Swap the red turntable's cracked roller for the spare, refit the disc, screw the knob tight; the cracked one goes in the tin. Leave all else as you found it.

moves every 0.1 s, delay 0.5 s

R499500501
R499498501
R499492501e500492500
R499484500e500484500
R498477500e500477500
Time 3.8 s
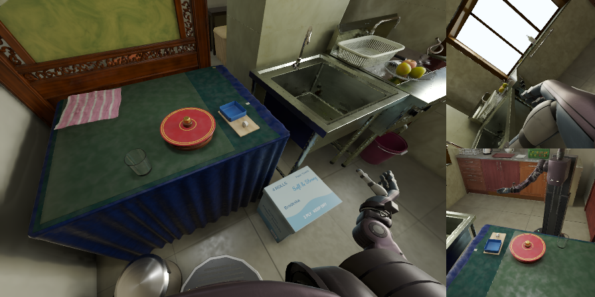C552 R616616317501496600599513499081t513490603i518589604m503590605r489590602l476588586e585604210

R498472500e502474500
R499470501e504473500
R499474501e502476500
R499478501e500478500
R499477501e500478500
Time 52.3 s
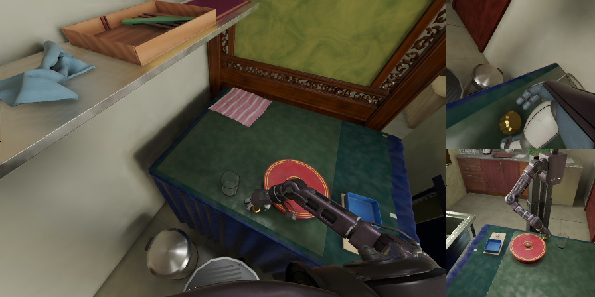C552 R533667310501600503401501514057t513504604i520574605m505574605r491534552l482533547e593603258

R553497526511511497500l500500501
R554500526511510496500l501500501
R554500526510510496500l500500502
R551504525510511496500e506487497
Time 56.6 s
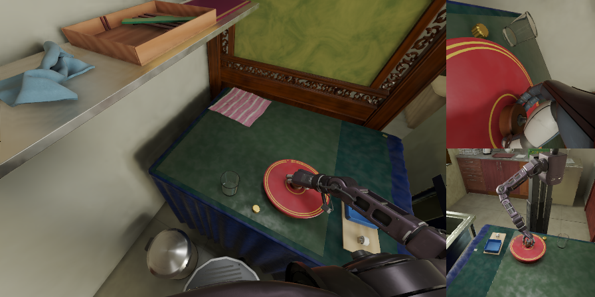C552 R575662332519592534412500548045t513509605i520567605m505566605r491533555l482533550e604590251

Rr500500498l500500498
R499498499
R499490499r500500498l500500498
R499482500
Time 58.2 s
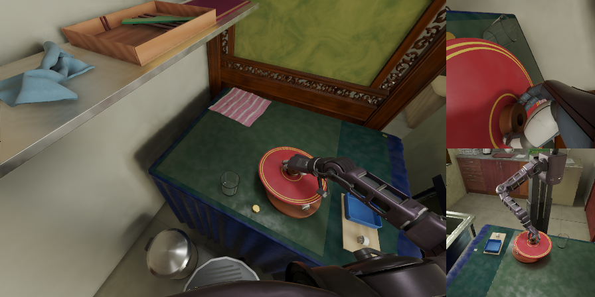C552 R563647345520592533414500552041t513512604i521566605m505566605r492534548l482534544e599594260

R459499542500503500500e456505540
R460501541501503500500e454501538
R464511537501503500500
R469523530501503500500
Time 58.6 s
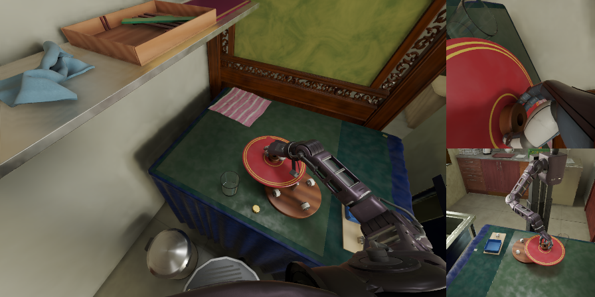C552 R547647362521592532417500555041t513513604i521566605m505566605r492534548l482534544e583604276

R481537518501503500500
R491547507501503500500
R499551500
R500549498
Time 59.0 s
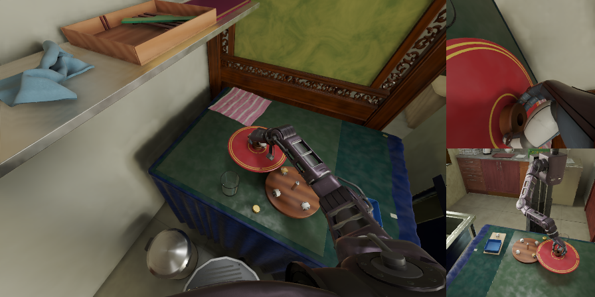C552 R534648377523592531419500558041t513513604i521566605m505566605r492534548l482534544e565605291

R501537498501501500500t500524495r500501499l500501499
R501524498
R501510498
hold
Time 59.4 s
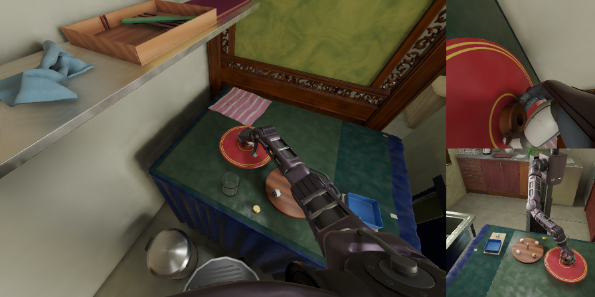C552 R527665384524592530421500561041t513513604i521566605m505566605r492534548l482534544e552605296

R500500498t501525494r499501500
hold
hold
hold
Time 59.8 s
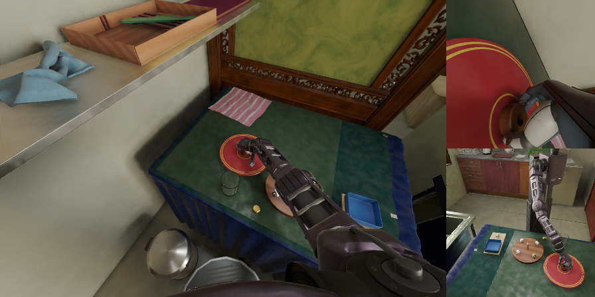C552 R527676383524592531421500562041t513512604i521566605m505566605r492535547l482535543e544604299

hold
Re504495504
hold
Rt503525494i498487498e507492506
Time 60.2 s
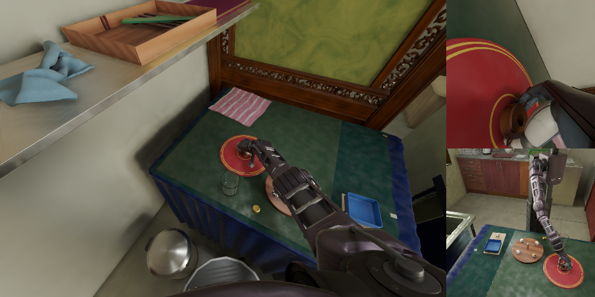C552 R527676384524592531421499562041t512512604i521566605m505566605r491536547l482535543e544604299

Re507492506
hold
Re505493506
hold
Re503491507
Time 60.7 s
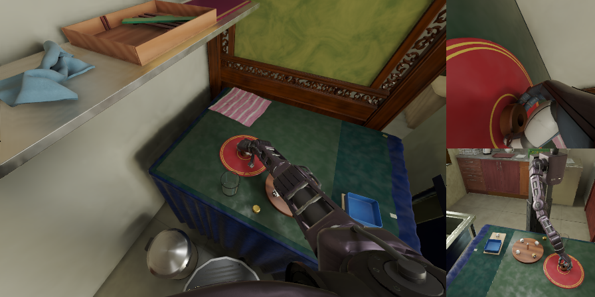C552 R527676384524592531421499562041t512512604i520566605m505566605r491536547l482535543e545602300

hold
Re500491507
hold
Re499492506
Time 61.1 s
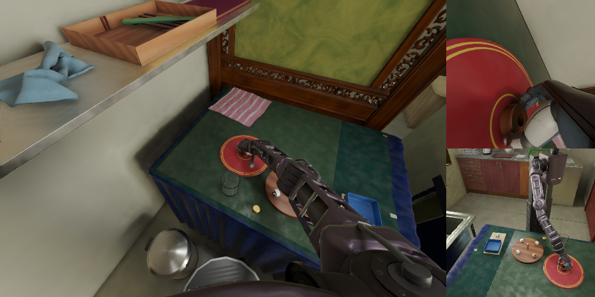C552 R527676384524592531421499562041t512512604i520566605m505566605r491536547l482535543e547599303

hold
Re499493506
hold
hold
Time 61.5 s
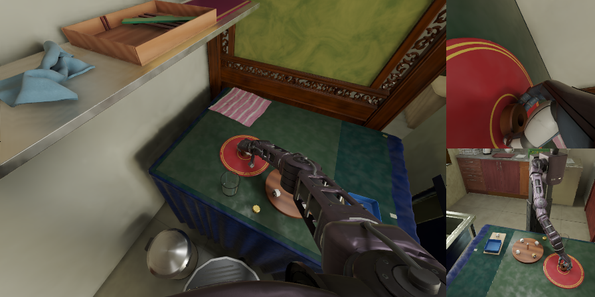C552 R527676384524592531421499562041t513512604i520566605m505566605r491536547l482535543e548596305

Re497497503
hold
hold
hold
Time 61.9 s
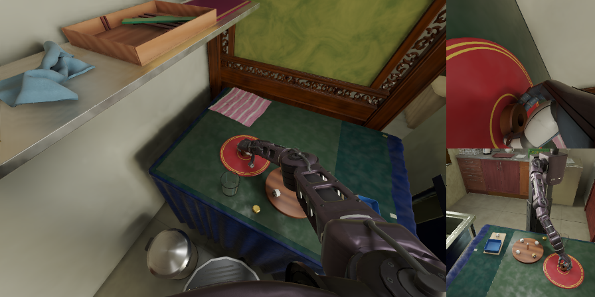C552 R527676384524592531421499562041t513512604i520566605m505566605r491536547l482535543e547594307

Re497496503
hold
R500500499500500499500t502524495i499488498m500488497
Rt501512499i499494500m500494499
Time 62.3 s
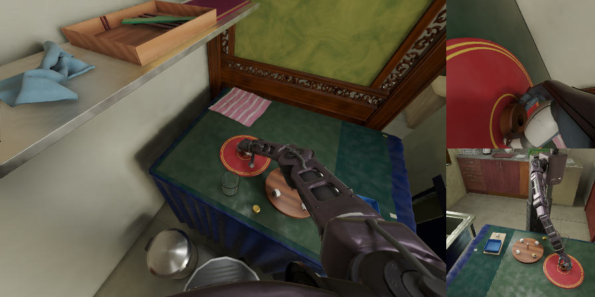C552 R527676384524592531421499562041t513512604i520566605m505566605r491536547l482535543e546593307

R500499499t500499500i500501500m500501500
Rt500498500i500502500m500502500
R499498499t500496500i500504500m500504500
R499489500501502501500t500492500i500508500m500508500r500500501l500500501
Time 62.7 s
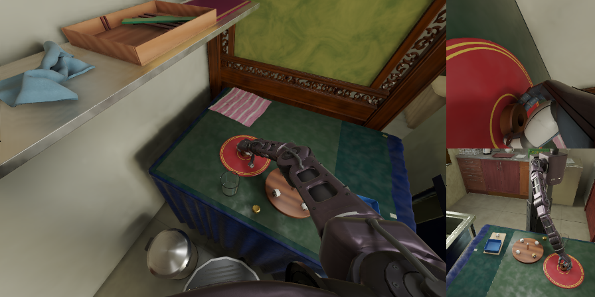C552 R527676383524592531421499562041t513512604i520566605m505566605r491536547l482535543e546592308

R499475500502505503500t500494500m500506500r500499503l500499503
R501461499505512507500t500497500i500503500r501497504l501498504e537459512
R502452496509520512500t500501500r500499505l501499504e546463504
R506452492512527515500t500501500i500499500r500500504l500500503e550479492
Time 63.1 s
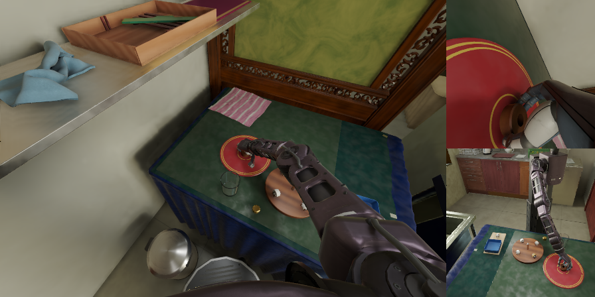C552 R527676383524592531421500562047t512509605i520568605m505568605r491536547l482535543e546591308

R510459488514531517500l500500502e546496483
R518472484514532518500r500500502e538509479
R524484480514533519500l500500501
R528493477514533519500
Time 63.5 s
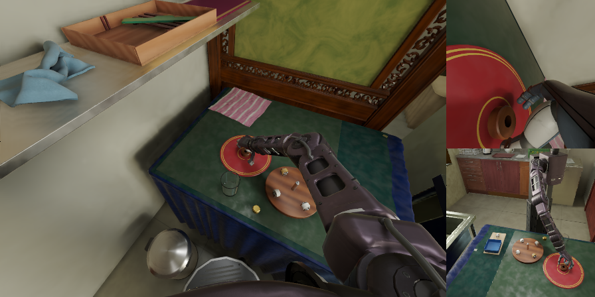C552 R528666383522592533428492569058t512504605i520575605m505574605r492533551l482533546e559578311

R530499475513533519500r500500501
R532500474512534518500l501500501e513519481
R533501474511534519500m500499500e510515484
R529501477509531517500
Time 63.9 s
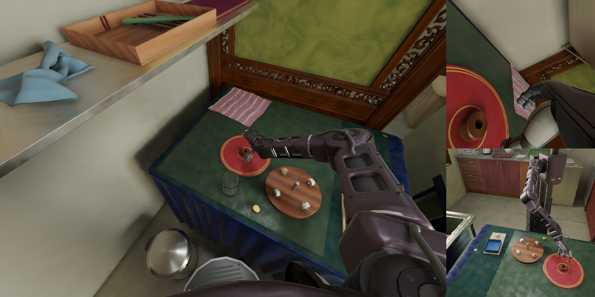C552 R534651378516589542472463589057t512505605i520574605m505574605r492534555l482533549e574579305

R524501481506525514500
R519501484503521512500
R515501485502519512500e507521478
R513500487502517511500e505538463
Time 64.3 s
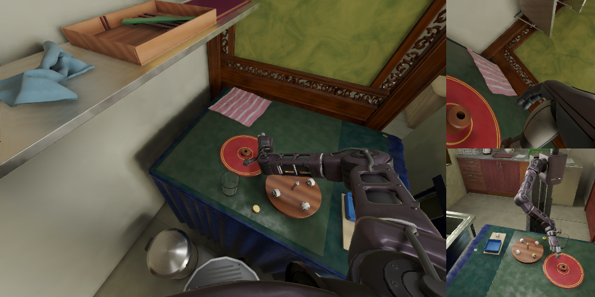C552 R544650370515586549517450585057t512505605i520574605m505574605r492534555l482533550e580585297

R514499488501515509500e500546455
R515498489501514507500e493543457
R515499490502514508500e488538462
R516499489502516509500e481536464
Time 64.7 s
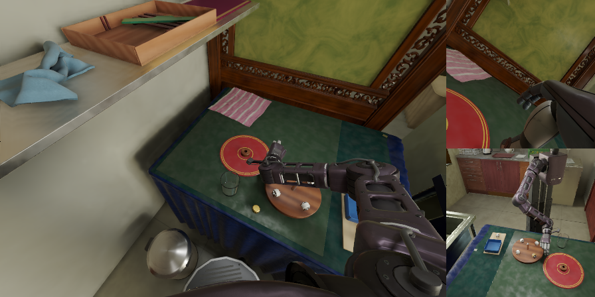C552 R554651363514586550556452567056t512505605i520574605m505573605r492534556l482533550e583590291

R520499486502521512500e469540461
R525499482502525514500e456541461
R521500484502520511500e463530472
R511500491e480514487
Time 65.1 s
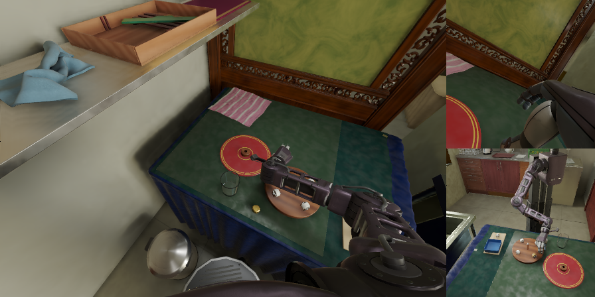C552 R560651359513587548573459554056t512505605i520574605m505573605r492534556l482533550e581606275

R502499499501503501500
hold
hold
hold
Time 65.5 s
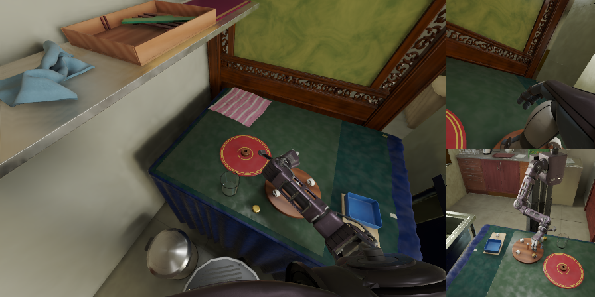C552 R567651353512588546590471533056t512505605i520574605m505573605r492534556l482533550e568620262

hold
R498499500
hold
hold
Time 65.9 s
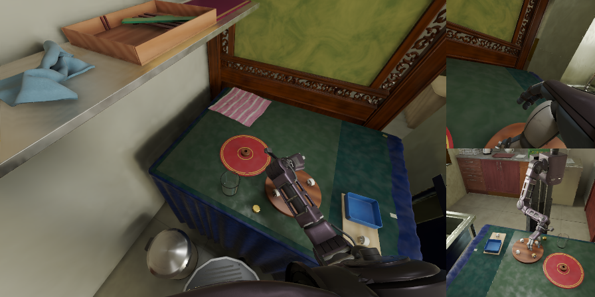C552 R569651352512588546592473528056t512505605i520574605m505573605r492534556l482533550e566621261

hold
R499511499t500504500i500496500m500495500e492504496
R500523499e484508493
R500531498t500504500i500496500m500495500e479509492
R500531499t500504500i500495500m500496500e480508494
R499528499t500504500
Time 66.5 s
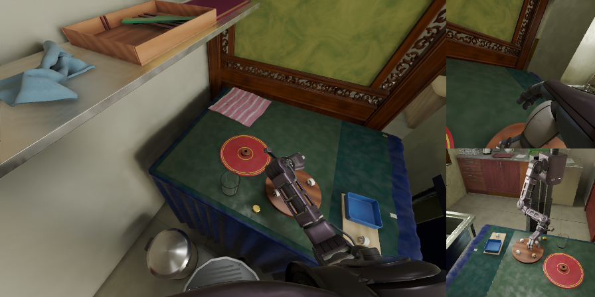C552 R569651352512588546592473528056t512505605i520574605m505573605r492534556l482533550e566621261

R499524499t500502500i500499500
R499521499t501509499i500496500m500495499r500500499l500500499
R499518499t500504500i500497500m500498500r500500499l500499500
R499511500t499500500i500499500m501501500r500500501
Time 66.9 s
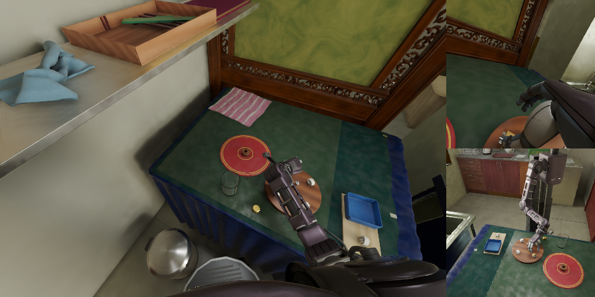C552 R569661352512588546592473528046t513509605i520569605m505567605r492534556l482533550e559624259

R499504500t500497500r500500501
hold
Rt500499500i500501500
hold
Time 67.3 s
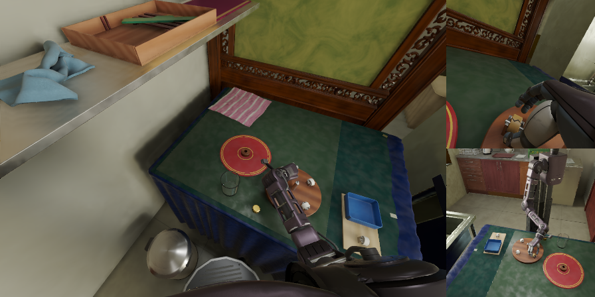C552 R569670352512588546592473528035t513516604i520564606m505563605r492534555l482533550e556625259

hold
R500500499
R501500499
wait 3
Rt500506500i500495500m500494500
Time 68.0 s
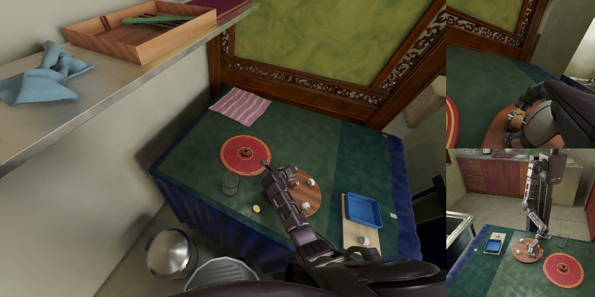C552 R569671352512588546592473528040t513513604i520566606m506566605r492534556l482532550e556625259

Rt500510500m500490500
R498500500t500505500i500495500m500495500
Rt500501500i500494500m500495500
Ri500499500m500499500
Rt500507499i500498500m499496499r500500499l500501499
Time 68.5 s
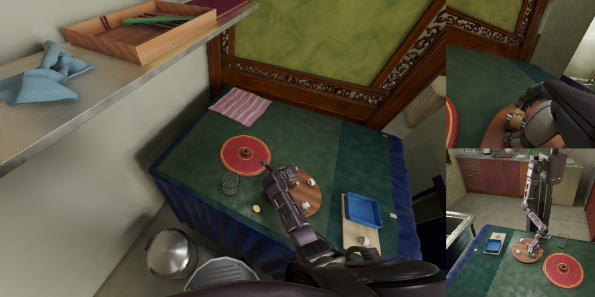C552 R570671352512588546592473528035t513516605i520563606m506563605r492534556l482532550e556625259

Rt501513497i499496498m499494497r500500497l501500498
Rt501516496i499493498m499492497l501500498
Rr500500497l501500498
Ri499492498m500491497l501500498
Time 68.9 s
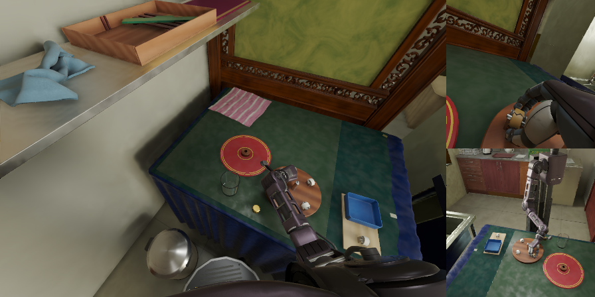C552 R569671352512588546592473528029t513518605i520559606m506559606r492534556l482532550e556625260

Rr500500498l500500498
Rr500500498l500500498
R499498500
R499489500r500500498l500500498
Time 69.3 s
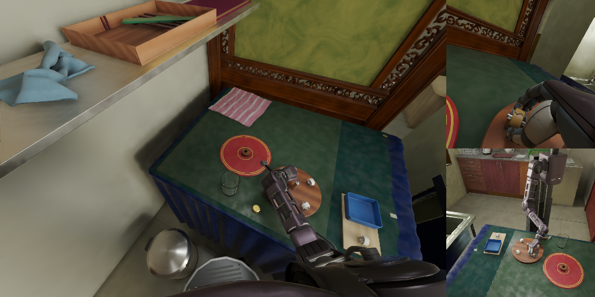C552 R569671352512588546592473528026t513520604i520559605m505558605r492534552l483533547e556625259

R500478500
R500460499499500499500
R503449497498501499500t501515496m500492498r500501498l500501499e494503495
R516451490496501498500e488505491
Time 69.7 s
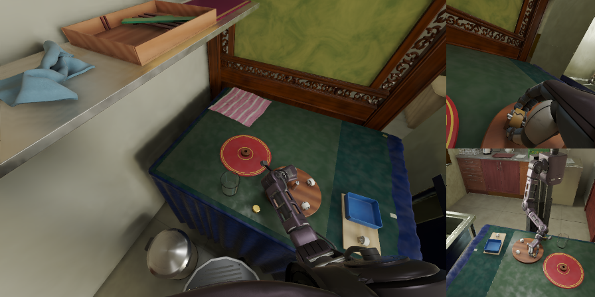C552 R569671352512588546592473528026t513520604i520559605m505558605r492533550l482533545e556625259

R531464481495502498500e487506485
R545480474495502497500e498504481
R551492470495502498500e503502479
R555499468495502498500e514499477
